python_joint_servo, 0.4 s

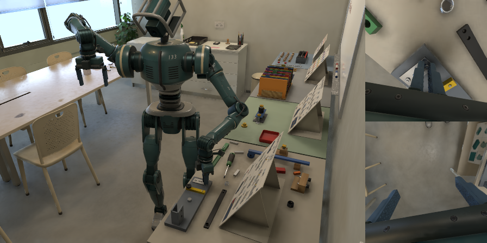R joints -20 138 36 107 -45 84 -142, 389 -253 485, 0 0 -100, 0 100 0, 110. L joints 33 37 -47 83 -131 85 142, 466 268 38, 0 0 -100, 93 38 0, 10. Torso joints 495. Base. Camera 1547 382 925, -87 -17 -46, -18 98 -3
right.servo_j([-0.343, 2.408, 0.637, 1.862, -0.789, 1.470, -2.474])
right.gripper.move(0.110)
left.servo_j([0.580, 0.651, -0.823, 1.445, -2.294, 1.489, 2.484])
left.gripper.move(0.010)
torso.move(0.495)
base.move(0.000, 0.000, 0.000)

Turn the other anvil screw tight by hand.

right.servo_j([-0.343, 2.408, 0.637, 1.862, -0.789, 1.470, -2.475])
left.servo_j([0.644, 0.690, -0.933, 1.439, -2.226, 1.439, 1.911])
left.gripper.move(0.000)
